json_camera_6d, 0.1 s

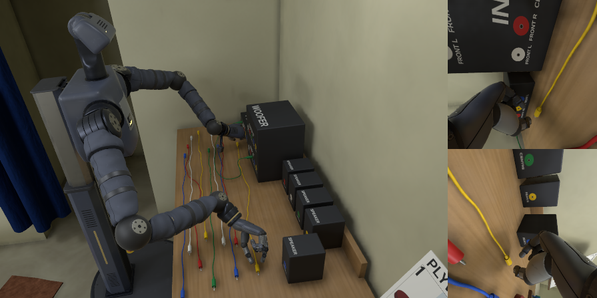R 106 355 1070, 11 97 -22, 99 -12 0, 9, tips 15 30 125, 15 64 125, 6 44 74, -10 40 66, -21 39 60. L 71 -53 1723, 5 22 97, -99 10 3, 9, tips 15 -29 125, 15 -65 125, 6 -43 74, -10 -40 66, -22 -39 59. Base. Camera 915, -7 -85 -53
{"right": {"position": [0.106, 0.355, 1.070], "rotation": [0.025, 0.219, 0.975, 0.993, -0.116, 0.001], "gripper": 0.009, "thumb": [0.015, 0.030, 0.125], "index": [0.015, 0.064, 0.125], "middle": [0.006, 0.044, 0.074], "ring": [-0.010, 0.040, 0.066], "little": [-0.021, 0.039, 0.060]}, "left": {"position": [0.071, -0.053, 1.723], "rotation": [0.092, 0.969, -0.227, -0.994, 0.102, 0.032], "gripper": 0.009, "thumb": [0.015, -0.029, 0.125], "index": [0.015, -0.065, 0.125], "middle": [0.006, -0.043, 0.074], "ring": [-0.010, -0.040, 0.066], "little": [-0.022, -0.039, 0.059]}, "base": [0.000, 0.000, 0.000]}

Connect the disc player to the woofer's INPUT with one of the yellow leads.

{"right": {"position": [0.106, 0.354, 1.070], "rotation": [0.024, 0.223, 0.975, 0.993, -0.118, 0.003], "gripper": 0.009, "thumb": [0.015, 0.030, 0.125], "index": [0.015, 0.065, 0.125], "middle": [0.006, 0.044, 0.074], "ring": [-0.010, 0.040, 0.067], "little": [-0.021, 0.039, 0.059]}, "left": {"position": [0.070, -0.053, 1.724], "rotation": [0.092, 0.969, -0.227, -0.994, 0.102, 0.032], "gripper": 0.009, "thumb": [0.015, -0.030, 0.125], "index": [0.015, -0.065, 0.125], "middle": [0.006, -0.044, 0.074], "ring": [-0.010, -0.040, 0.065], "little": [-0.022, -0.039, 0.059]}, "base": [0.000, 0.000, 0.000]}
